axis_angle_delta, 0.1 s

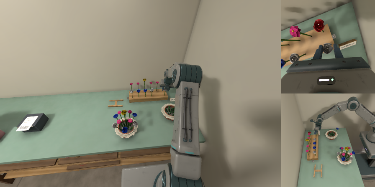R 735 -152 110, 34 -8 -94, -26 -97 -1, 36. Base. Camera 7 142 736, 74 -7 -67, -10 -100 0

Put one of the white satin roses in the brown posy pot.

position: 0.0 0.0 0.9; gripper: 3.3
base: 0.0 0.0 0.0
